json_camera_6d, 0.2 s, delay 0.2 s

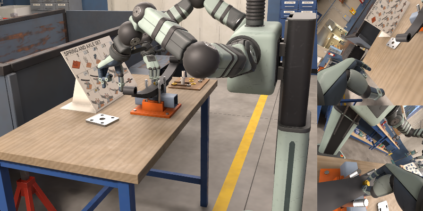R -12 -101 1640, 5 95 31, 28 28 -92, 4, tips 12 27 104, 13 51 105, 6 37 59, -8 34 53. L -147 -60 1210, 3 94 34, 81 18 -56, 39, tips 12 -4 104, 12 -75 106, 5 -36 62, -8 -33 55. Base. Camera 1388, -3 -94 -34
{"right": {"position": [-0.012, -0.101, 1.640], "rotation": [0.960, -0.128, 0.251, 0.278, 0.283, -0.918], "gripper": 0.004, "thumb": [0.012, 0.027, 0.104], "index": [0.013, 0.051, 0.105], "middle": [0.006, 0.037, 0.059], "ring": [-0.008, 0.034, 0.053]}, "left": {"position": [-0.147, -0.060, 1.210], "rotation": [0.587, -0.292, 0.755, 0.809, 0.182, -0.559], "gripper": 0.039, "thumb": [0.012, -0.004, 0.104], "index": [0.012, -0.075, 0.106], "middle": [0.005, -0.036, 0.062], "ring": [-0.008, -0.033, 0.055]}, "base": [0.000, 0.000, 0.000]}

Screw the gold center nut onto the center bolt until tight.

{"right": {"position": [-0.013, -0.101, 1.640], "rotation": [0.827, 0.162, -0.538, -0.561, 0.271, -0.782], "gripper": 0.000, "thumb": [0.014, 0.046, 0.098], "index": [0.016, 0.035, 0.099], "middle": [0.006, 0.037, 0.056], "ring": [-0.008, 0.034, 0.050]}, "left": {"position": [-0.146, -0.061, 1.210], "rotation": [0.587, -0.290, 0.756, 0.809, 0.182, -0.558], "gripper": 0.039, "thumb": [0.012, -0.004, 0.104], "index": [0.012, -0.075, 0.106], "middle": [0.005, -0.036, 0.063], "ring": [-0.008, -0.033, 0.055]}, "base": [0.000, 0.000, 0.000]}
